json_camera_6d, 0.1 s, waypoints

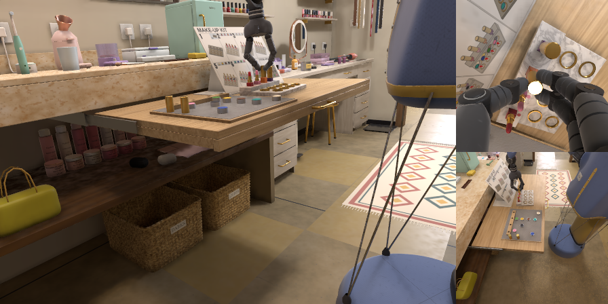R 136 -344 1270, 15 94 30, 97 -7 -24, 8, tips 0 -16 176, 15 15 178, -15 15 177. Base. Camera 987, -7 -95 -31
{"arm": {"position": [0.136, -0.344, 1.270], "rotation": [0.208, -0.328, 0.921, 0.967, -0.071, -0.244], "gripper": 0.008, "thumb": [0.000, -0.016, 0.176], "index": [0.015, 0.015, 0.178], "middle": [-0.015, 0.015, 0.177]}, "base": [0.000, 0.000, 0.000]}

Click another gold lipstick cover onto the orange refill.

{"arm": {"position": [0.137, -0.339, 1.271], "rotation": [0.208, -0.328, 0.921, 0.967, -0.071, -0.244], "gripper": 0.000, "thumb": [0.000, -0.014, 0.175], "index": [0.015, 0.014, 0.178], "middle": [-0.015, 0.014, 0.177]}, "base": [0.000, 0.000, 0.001]}
